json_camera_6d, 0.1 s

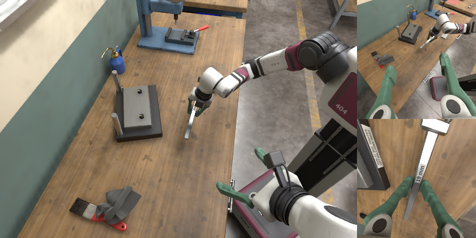R 67 -33 1040, -24 54 80, 94 35 5, 19. L 139 114 523, -38 -22 90, 77 -62 17, 100. Camera 900, 0 -60 -80
{"right": {"position": [0.067, -0.033, 1.040], "rotation": [0.251, -0.765, 0.593, 0.937, 0.346, 0.050], "gripper": 0.019}, "left": {"position": [0.139, 0.114, 0.523], "rotation": [-0.517, -0.756, -0.401, 0.769, -0.616, 0.169], "gripper": 0.100}}

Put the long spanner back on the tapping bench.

{"right": {"position": [0.076, -0.038, 1.048], "rotation": [0.393, -0.712, 0.582, 0.896, 0.438, -0.068], "gripper": 0.000}, "left": {"position": [0.139, 0.114, 0.523], "rotation": [-0.517, -0.756, -0.401, 0.769, -0.616, 0.170], "gripper": 0.100}}
